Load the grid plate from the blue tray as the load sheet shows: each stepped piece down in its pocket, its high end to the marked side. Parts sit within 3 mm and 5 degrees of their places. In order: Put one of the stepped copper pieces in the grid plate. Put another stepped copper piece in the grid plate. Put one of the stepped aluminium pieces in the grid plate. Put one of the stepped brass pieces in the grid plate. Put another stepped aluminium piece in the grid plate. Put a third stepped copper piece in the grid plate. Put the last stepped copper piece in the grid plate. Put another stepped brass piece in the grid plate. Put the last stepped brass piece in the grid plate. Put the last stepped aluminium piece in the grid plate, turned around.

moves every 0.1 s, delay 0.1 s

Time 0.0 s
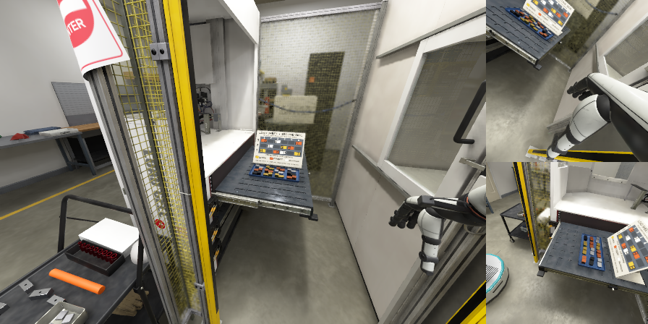C523 R625602341500600500534500594136t521485675i530648677m506649678r482650673l460647646e541541238 E520523

hold
R497500501
R493500503
R487499506
R482499508
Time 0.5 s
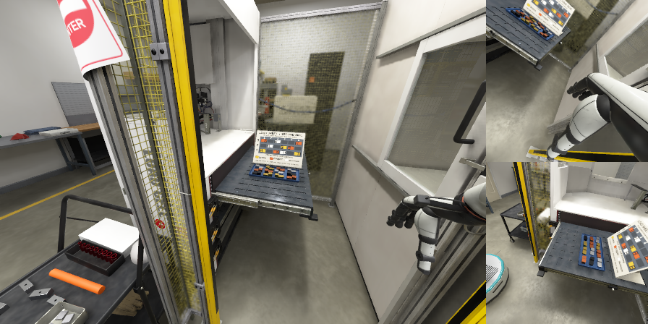C523 R623602342500600500534500594136t521485675i530648677m506649678r482650673l460647646e541541238 E520523

R482499508
R486500506500499500500
R492500504
R496500501
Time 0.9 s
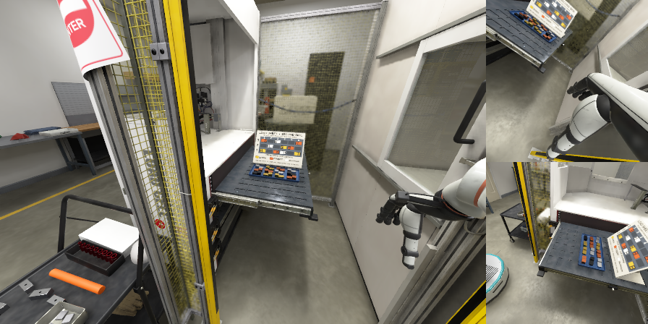C523 R616602345500600500533500594136t521485675i530648677m506649678r482650673l460647646e540542235 E520523

hold
hold
hold
B503501500
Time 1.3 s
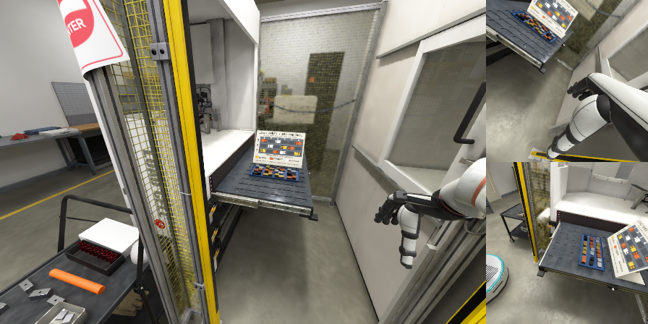C523 R615602345500600500533500594136t521485675i530648677m506649678r482650673l460647646e540542235 E520523

B509503501
B518506501
B528508502
B537511503
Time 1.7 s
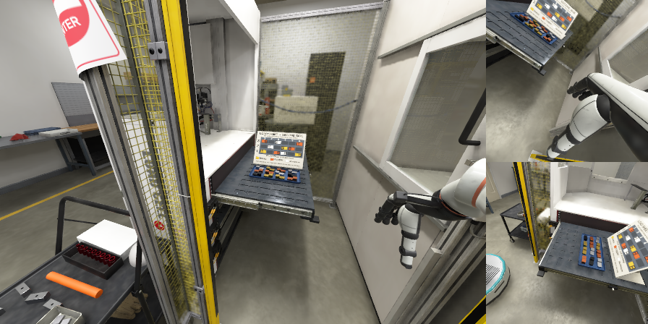C523 R615602345500600500533500594136t521484675i530648677m506649678r482650673l460647646e540542234 E520523

B544513503
B550516503
B556517504
B561519505
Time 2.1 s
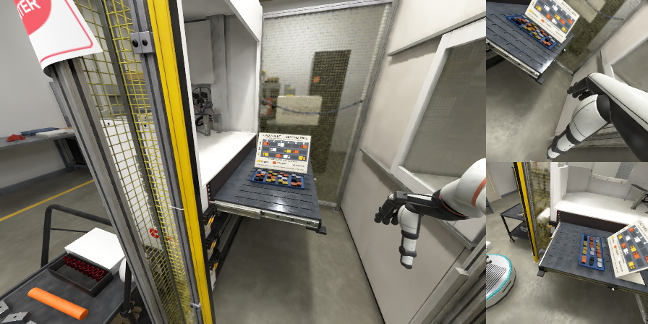C523 R615602345500600500533500594136t521484675i530648677m506649678r482650673l460647646e540542232 E520523

B564519505
B566520505
B566520505
B565520504
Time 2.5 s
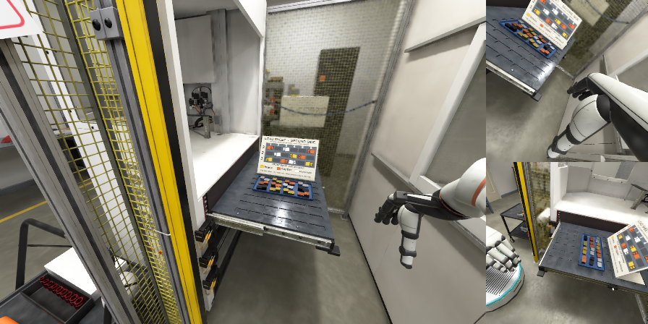C523 R615602345500600500533500594136t521484675i530648677m506649678r482650673l460647646e540542231 E520523

B562519504
B559518504
R500499499 B554517504
B548515504
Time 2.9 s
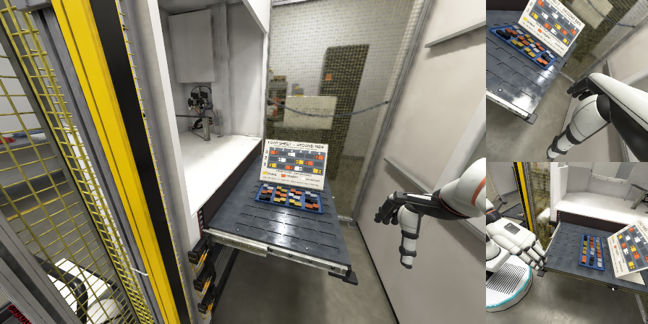C523 R615602345500600500533500594136t521484675i530648677m506649678r482650673l460647646e540542232 E520523

B541513503
B533510502
B524507502
B515504501
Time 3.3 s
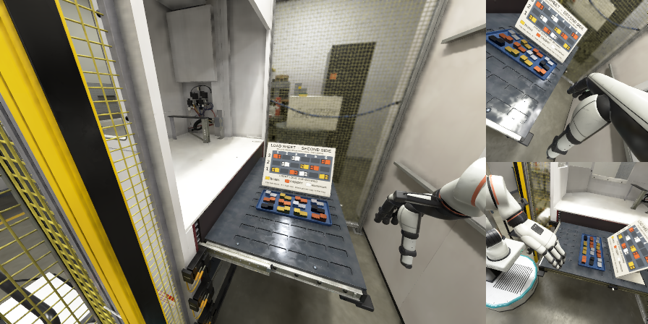C523 R615602345500600500533500594136t521484675i530648677m506649678r482650673l460647646e540542233 E520523

B507502500
hold
hold
hold
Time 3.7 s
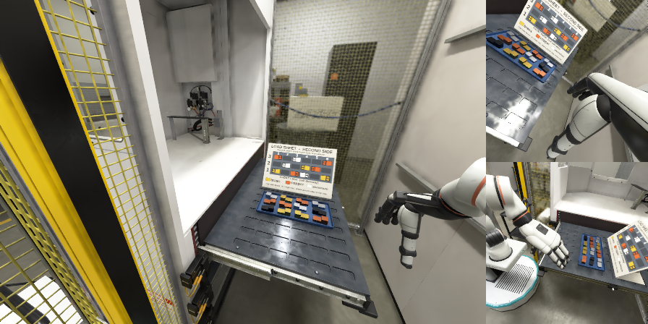C523 R615602345500600500533500594136t521484675i530648677m506649678r482650673l460647646e540542235 E520523

hold
E492508
E469530
E442556
E425572
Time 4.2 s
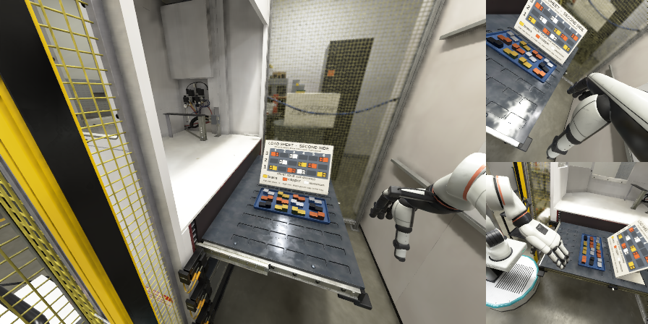C525 R611601350500600500529500596136t521484675i530648677m506649678r482650673l460647646e540541237 E518525

E431566
hold
hold
hold
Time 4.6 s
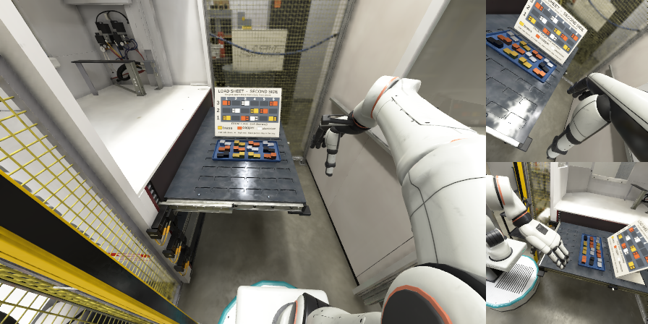C541 R573596377500600500502500600136t521484675i530648677m506649678r482650673l460647646e536536249 E502541

hold
hold
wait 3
Ri501500500r500495501
Ri502500500m501500500r500467498l502482507
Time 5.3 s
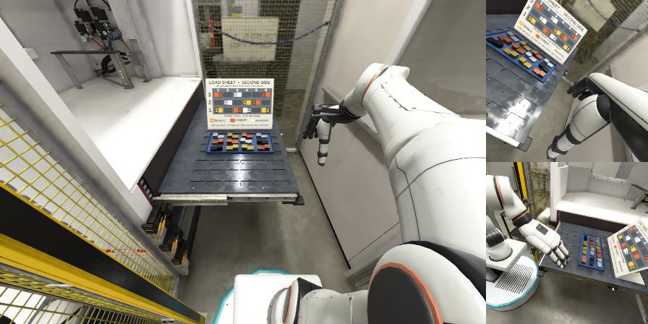C542 R569595379500600500499500600136t521484675i530648677m506649678r482650673l460647646e536535250 E500542

Ri503500500m502500500r502419471l506440504
Rm503500500r503417436l510412472
Rr503448428l508432436
Ri501500500r501487452l503470440
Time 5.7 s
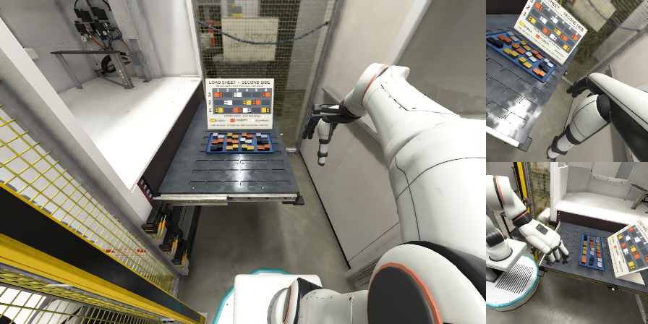C542 R569595379500600500499500600136t521484675i533648677m508649678r484561626l468567636e536535250 E500542

Rr501500482l501498469
Rr500501495l500503492
R499500501t500503501i500493501m500496500r500500498l501501495
R496502505500499500500t500509501i500488501m500491500
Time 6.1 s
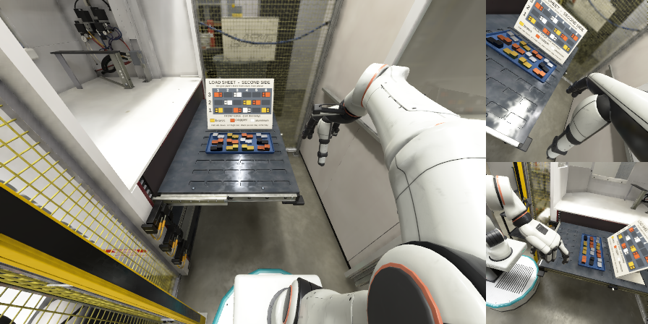C542 R569595379500600500499500600136t521484675i534648677m509649678r486557595l470556588e536535250 E500542

R491504510t500511501i500486500m500488500r500500499
R486506517500499500500t500511500i500489500m500488500
R482508523500498500500t500511500i500489500m500488500
R477511528500497500500t500513500i500487500m500488500
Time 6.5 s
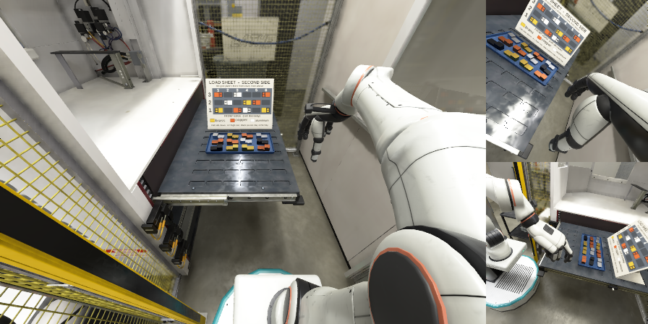C542 R565597385500600499498501600114t522497676i533631678m509635678r486557594l470555585e537535252 E500542

R474512532t500514500i500488500m500488500
R473512533501498500500t500512500i500488500m500488500
R473512533502497500500t500511500i500488500m500488500
R473512533502497501500t500510500i500488500m500488500
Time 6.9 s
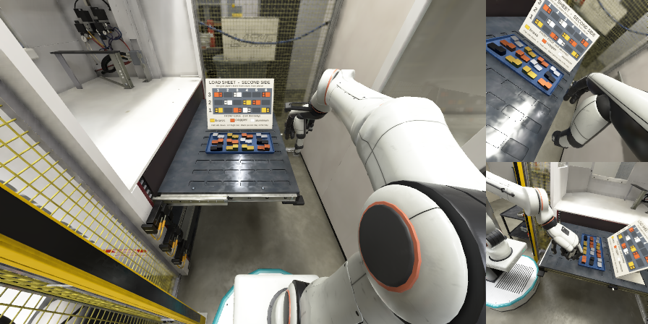C542 R553603398501600498494502600083t521513677i533615678m509619678r486557594l470555585e541534263 E500542

R473512533501497501500t500510500i500488500m500488500
R473512533501497500500t500510500i500488500m500488500
R472512533502497500500t500510500i500489500m500488500
R472512533502497501500t500510500i500495500m500489500
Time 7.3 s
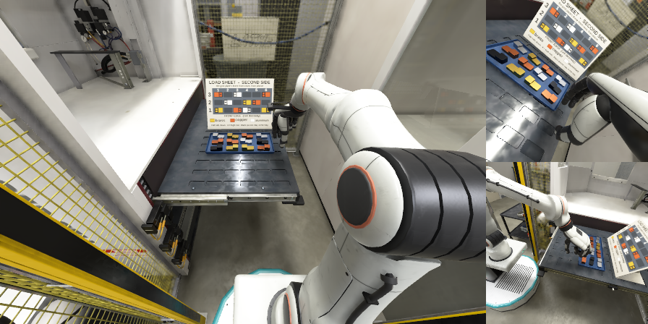C542 R541608413501600498489502599055t521526677i533600678m509604678r486557594l470555585e542536276 E500542

R474512533502497501500t500510500i500497500m500495500
R474512533502497501500t500499500m500499500
R473511533501497501500t500507499i500494499m500496499r500500498l500500498
R473511533501498501500t500502500i500499500m500498500r500500501l501500500
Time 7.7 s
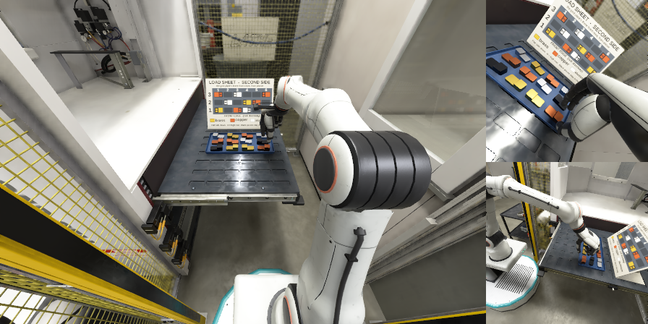C542 R529614427501600499485501599041t521533677i533595678m509597678r486557594l470555585e540539291 E500542

R474512533502498500500t500505500r500500501l501500500
R474511532502498500500t500504500i500499500m500498500r500500501
R473511533502498501500t500499500i500501500m501500500
R474511532502498501500t499500500
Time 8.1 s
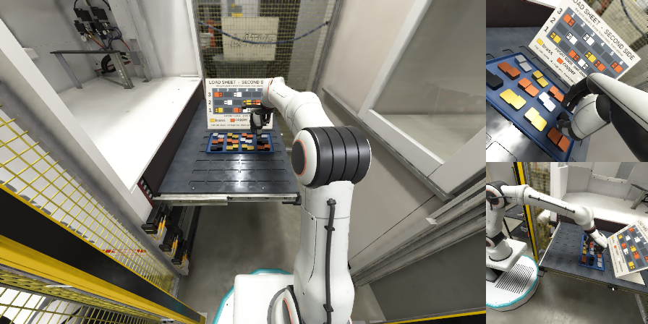C542 R517619442501600498481502598033t522539676i533593678m509593678r486557594l470555584e537546306 E500542

R475511531502498501500t500499500m500501500
R479509526
R484506520502499500500
R489503514
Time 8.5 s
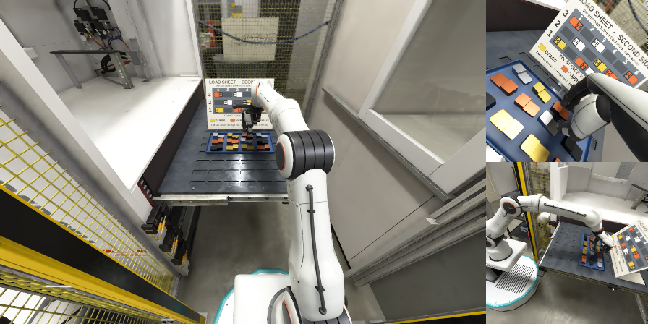C542 R507625454501600499479501598035t521538676i533594678m509594678r486557594l470555584e533556319 E500542

R494502509
R499500504501500501500
hold
hold
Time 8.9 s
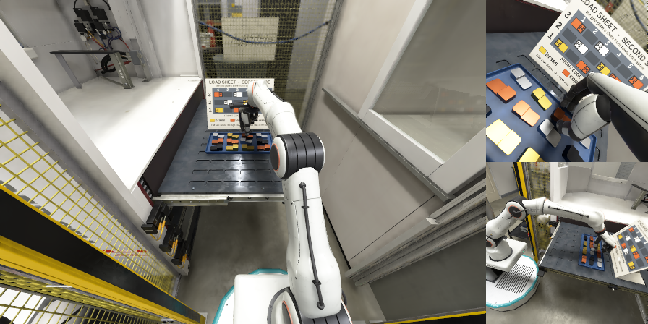C542 R504626458500600500478501598035t521538676i533594678m509594678r486557594l470555584e531561323 E500542

hold
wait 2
R501498498
hold
R501498499
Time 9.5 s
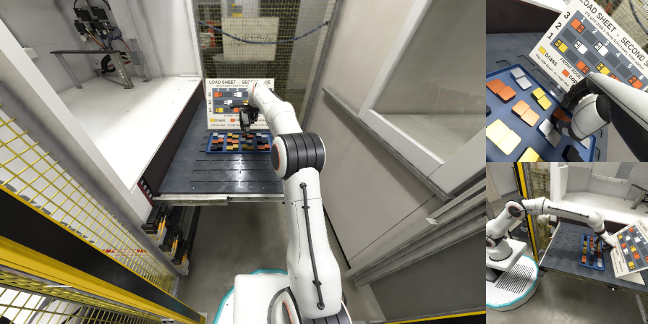C542 R505625457500600500478500598035t521538676i533594678m509594678r486557594l470555584e531560323 E500542

hold
hold
R501505499502501500500
R500510500503502501500
R500512499502502501500
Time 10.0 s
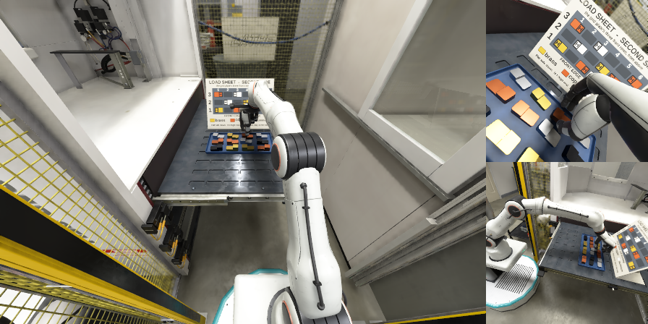C542 R505626458500600501479499598035t521538676i533594678m509594678r486557594l470555584e531560322 E500542

R500510499
R500507499
R500504499
R501501499
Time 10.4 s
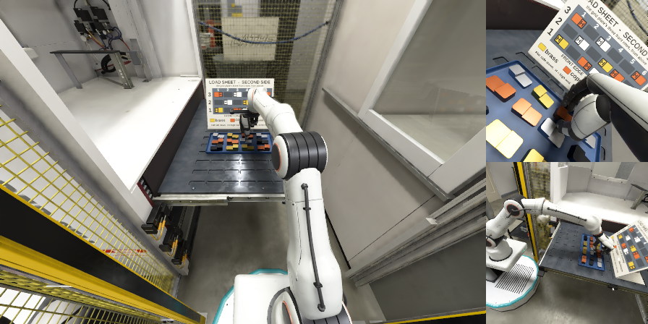C542 R505631458499600503481497598035t521538676i533595678m509594678r486557594l470555584e531559322 E500542

hold
hold
Rt500500501
Rt500502501i500497500m500498500
R500500499t500504500i500495500m500495500
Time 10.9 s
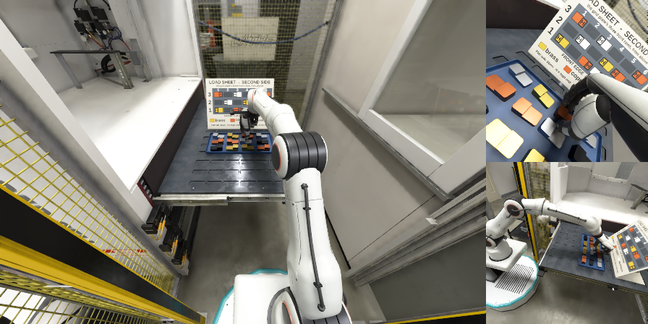C542 R505632458499600503481497598034t522539677i534595678m509594678r486557594l470555584e531559322 E500542

Rt500506500i501500500
Rt500506500i500501500m500495500
R501499499t500504499i499497499m500499499
Rt501515495i498490498m500494497r500501497l500501497
Rt502525491i498485496m500489495r500500496l501500496
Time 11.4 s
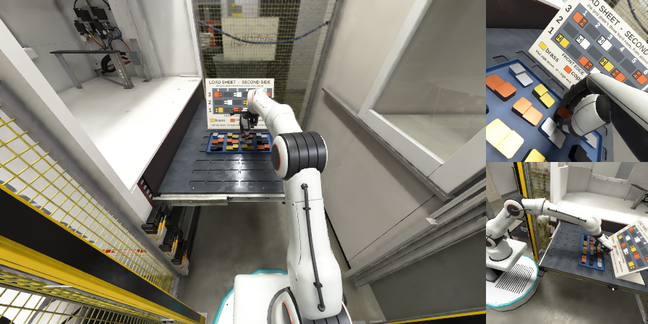C542 R505632458499600503481497598026t522544677i534593678m509590678r486557594l470555584e531559322 E500542

Rt502527490i498485496m499487495r500500496l501500496
Rt503527491i498485496m499487495r500500496l501501496
Rm499487495r500500496l501501496
Rr500501496
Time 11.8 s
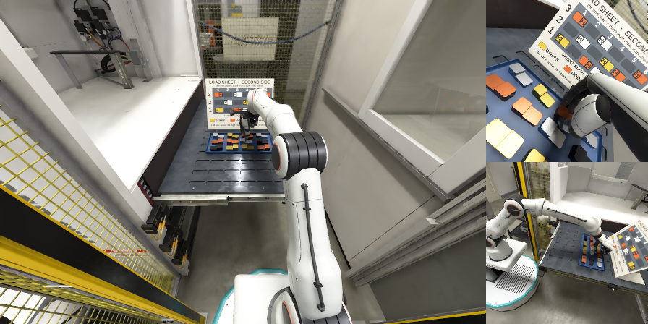C542 R505632458499600503481497598022t521546676i533591678m508588677r486557589l470556580e531559322 E500542

Rr500501496l500501497
R501498499r500501496l500501497
R501494499t503525491m500490496r499501496l500501497
R501489498
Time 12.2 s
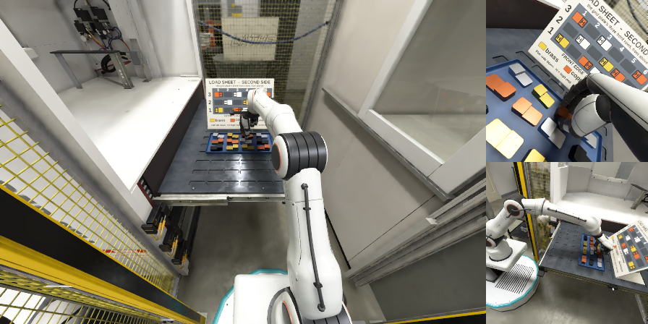C542 R505632458500600503481497598021t521546676i533591678m508587677r486558584l470558576e531559322 E500542

R502481497500501500500t504521494i498486496m500492497r499501497l500501498
R504475494500501499500t504522493i498485495m500490496r500502498
R512475482500502498500
R522480469499502497500t504521493i498486496m500491496r500502499l500501499
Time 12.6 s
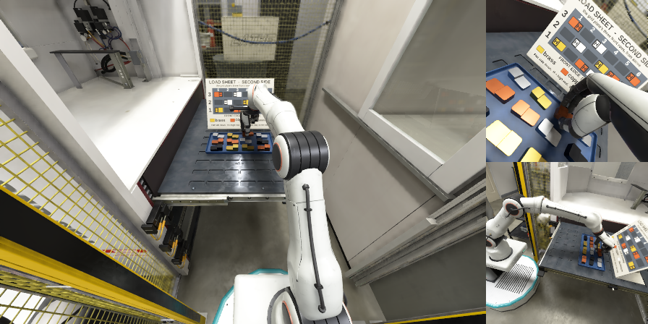C542 R505625457500600503482497598021t520547676i534591678m509588677r486559580l469559573e531558320 E500542

R529487460499502497500t504520493i498487496r499502499
R531494458498502497500
R531499456497503496500t503520494
R531499456497503496500
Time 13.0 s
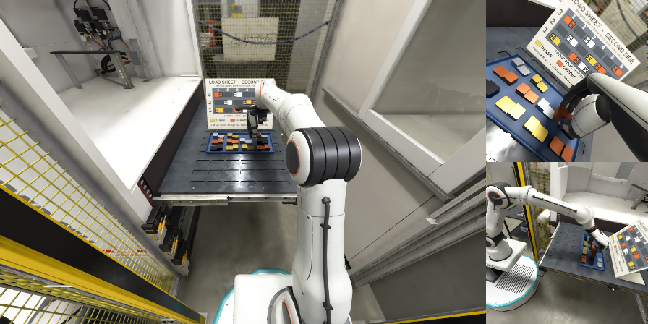C542 R516620442504600502485499599021t521546676i534591678m509588677r485561579l469560572e535546305 E500542

R531499456497503496500t504521493i498486496
R531499457497503496500
R530501457497502497500
R530504458497502497500
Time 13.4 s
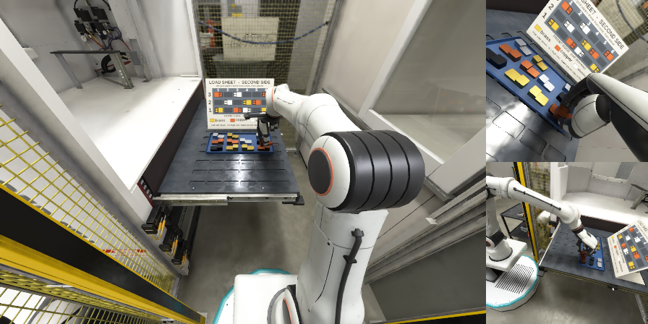C542 R530620423509600499490501599021t521546676i535591678m509588677r485561579l469560572e539539288 E500542

R525511466498502497500
R518519475498502498500t503520494
R510520485
R504514494
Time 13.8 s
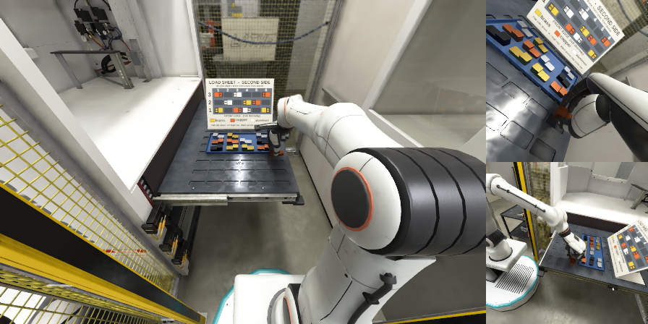C542 R540626409512599498493503600021t521546676i535591678m509588677r485561579l469560572e540536276 E500542

R501506498
hold
hold
hold
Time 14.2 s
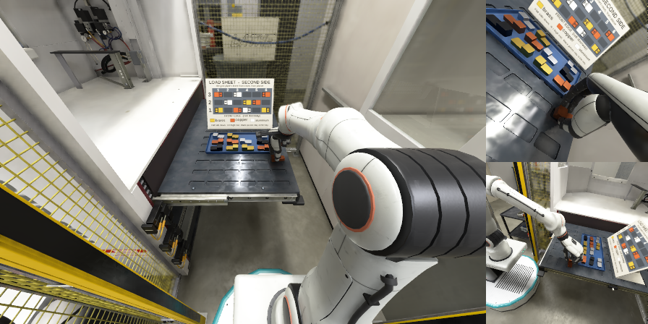C542 R542630407512599496493504600021t521546676i535591678m509587677r485561579l469560572e540536276 E500542

R500498498502504499500t504519494i497487496m499492497
R501498496505508499500
R500500496504506499500
R500504497
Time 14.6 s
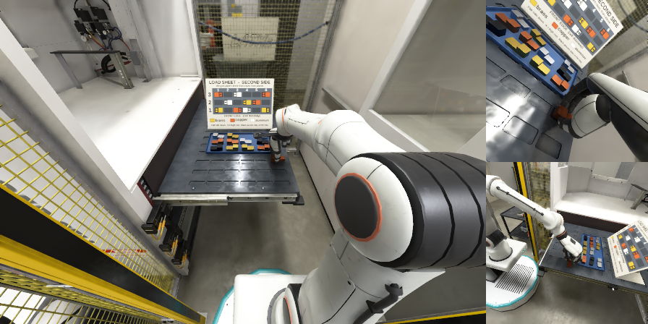C542 R542630406513599500500500600021t522546676i534591678m508587677r485561579l469560572e540535274 E500542

R500505499
R500504500
R499502501
R498501501501500500500
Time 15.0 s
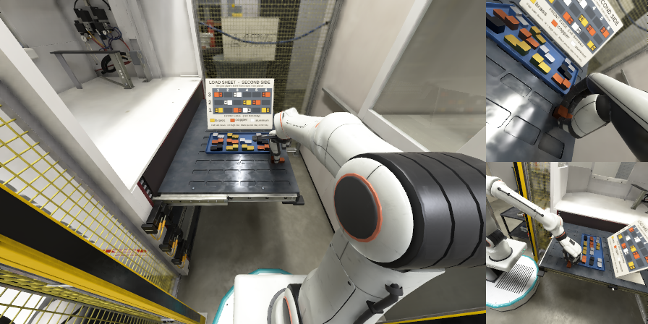C542 R541633406513599500501500600021t522546676i534591678m508587677r485561579l469560572e540535274 E500542

R498500499504500502500
R500501496506499504500
R503502496505499506500
R504502497503500507500
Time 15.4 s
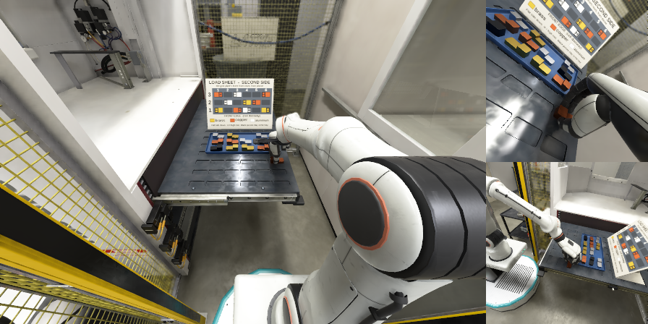C542 R541634406509599505500495600021t522546676i534591678m508587677r485561579l469560572e540535272 E500542

R503500498
hold
R501500499
hold
R501501499t502515496i498489497m500495498
Rt501505499i499496499m500498499
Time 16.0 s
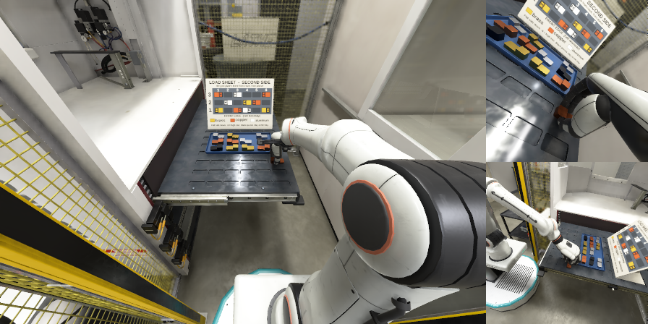C542 R542634406505600507501493600021t522546676i534591678m508587677r485561579l469560572e541535271 E500542

R500500499t500499500i500501500m500501500
Rt500499500i500501500m500502500
Rt500498500i500502500m500502500
R501500499500500501500t500498500i500502500m500503501
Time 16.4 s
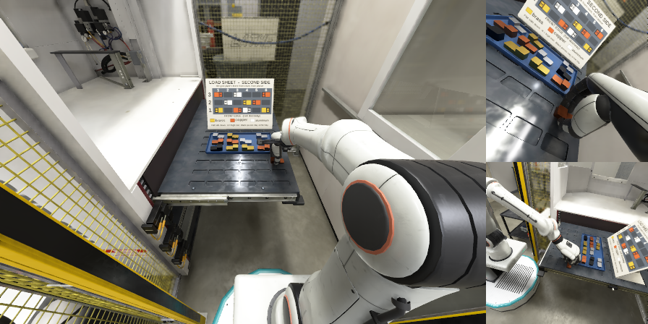C542 R542634406505600507501493600024t522544676i534592678m508588677r485561579l469560572e541535271 E500542

R501499499t500496500i500504500m500504501
R500496500t500496500i500502500m500503500
R500491500t500496500
R500484500i500499500m500501500r500499502l500499502
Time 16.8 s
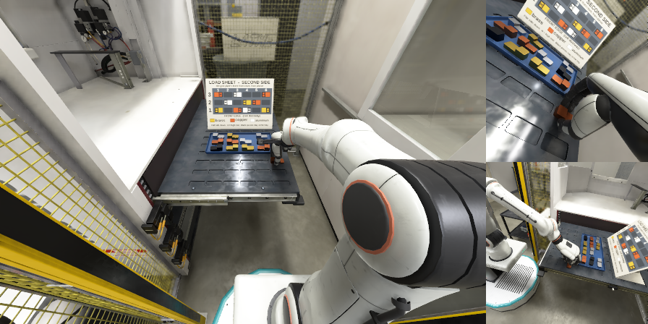C542 R542633406504600507501493600031t522541676i534596678m508592678r485561579l469560572e541535271 E500542

R499479502t500499500m500502500r501497509l501496505
R495476513499501500500m501502501r501499507l501497508
R492476526497502501500t499499501r501499504l500499504
R488484537496502502500r500497505l500500502
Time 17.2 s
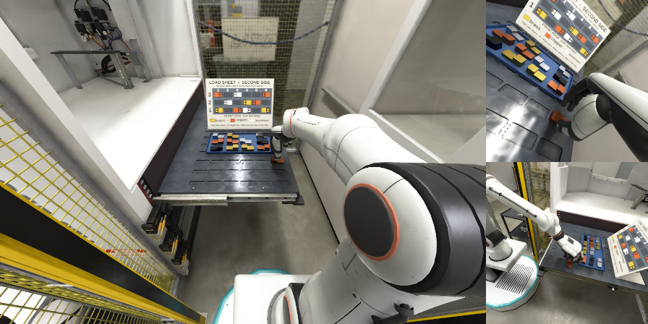C542 R541625409504600507501493600033t522539676i534595678m508594677r486558586l469556577e540535271 E500542

R486494543496503502500r499498507l501500502
R487502540497503502500
R490506532498502502500l501500502
R494507520l500500502
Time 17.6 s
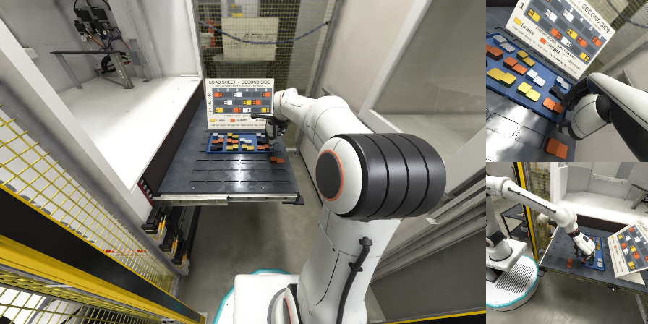C542 R535622425501600500505500600035t521538677i534595678m509594678r486557593l470556581e540539289 E500542

R497508509l500500502
R499504502l500500502
hold
Rl501499501
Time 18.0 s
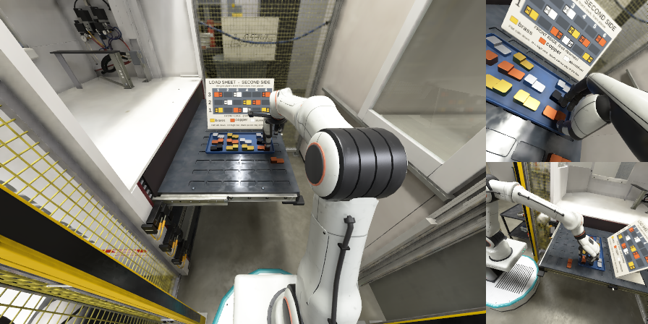C542 R533625431500600499506501600035t521538677i534595678m509594678r486557594l469556583e539541296 E500542

Rl501499501
R501500499
R501504499
R501509499
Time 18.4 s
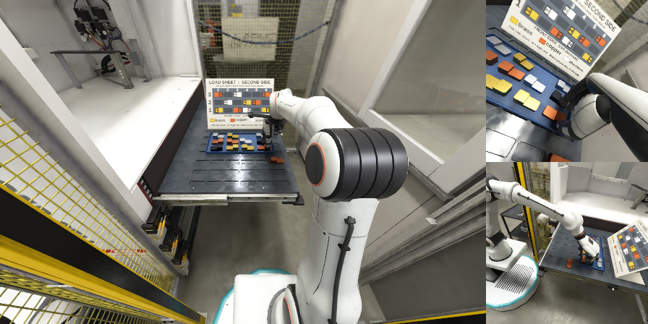C542 R533626431500600499506501600035t521538677i534595678m509594678r486557594l470556584e539541295 E500542

R500511499
R500510499
R500506499
R501504499
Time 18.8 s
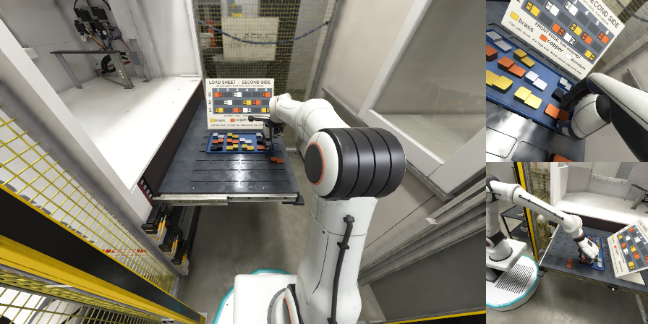C542 R533630431500600499506501600035t521538677i534595678m509594678r486557594l470556584e539542296 E500542

hold
hold
hold
R500500499t500506500i500493500m500495500
hold
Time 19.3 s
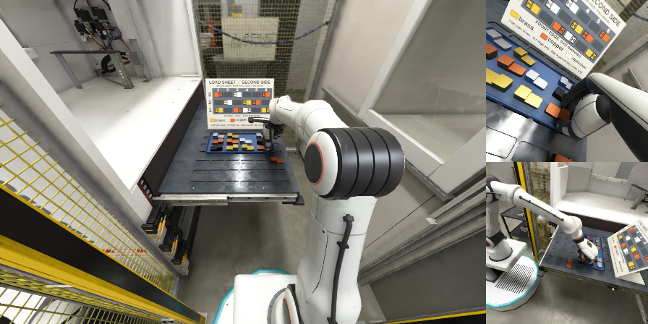C542 R533631431500600499506501600034t521539677i534595678m509594678r486557594l470556584e539542296 E500542

R500500499t500506500i500493500m500494500
Rt501506498i499497499m500498499
Rt502516495i499492497m499494497r500501496l500500497
Rt502524492i498489496m499491495r500500496l501500496
Rt502523493r500500496l501501496
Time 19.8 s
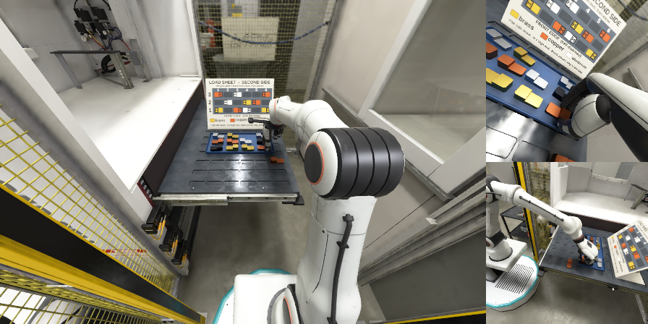C542 R533632431500600499506501600025t521543677i534589678m509589678r486557593l470556584e539542297 E500542

Rt503525492i498488496m500489496r500500496l501501496
Rt503527491i498487495m500489495r500501496
Rr500501496l501501497
R500494499i498487496r500501496l500501497
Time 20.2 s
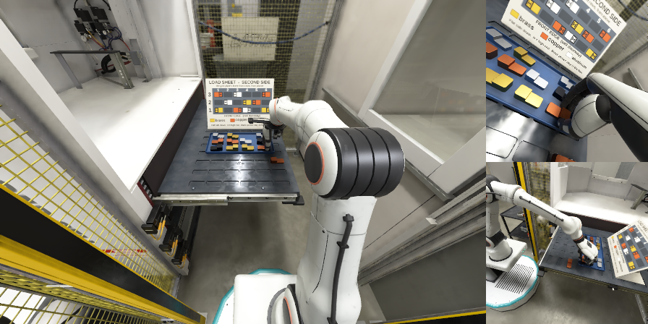C542 R533632431500600499506501600023t521544676i534589678m509589677r486557587l470557578e539542296 E500542

R500488499t503527491i498486496m499488495r500501496l500501497
R499480497
R497476494500499501500r500501497l500501497
R489475483500499502500
